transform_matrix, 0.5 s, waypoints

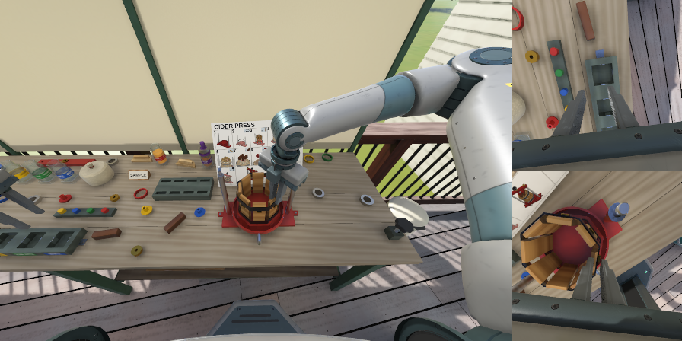R 455 -71 202, 3 3 -100, -71 -70 -4, 14. L 420 726 157, 0 0 -100, -100 0 0, 43. Base. Head -1 46. Camera 135 1 664, 69 -1 -72, -2 -100 0
right matrix: 0.705 -0.709 0.025 0.455 -0.709 -0.704 0.026 -0.071 -0.001 -0.036 -0.999 0.202; gripper: 0.014
left matrix: 0.003 -1.000 0.000 0.420 -1.000 -0.003 -0.003 0.726 0.003 0.000 -1.000 0.157; gripper: 0.043
base: 0.000 0.000 0.000
head: -0.019 0.804

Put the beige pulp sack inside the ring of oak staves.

right matrix: 0.815 -0.580 0.019 0.450 -0.580 -0.814 0.023 -0.110 0.002 -0.030 -1.000 0.245; gripper: 0.016
left matrix: 0.003 -1.000 0.000 0.420 -1.000 -0.003 -0.003 0.726 0.003 0.000 -1.000 0.156
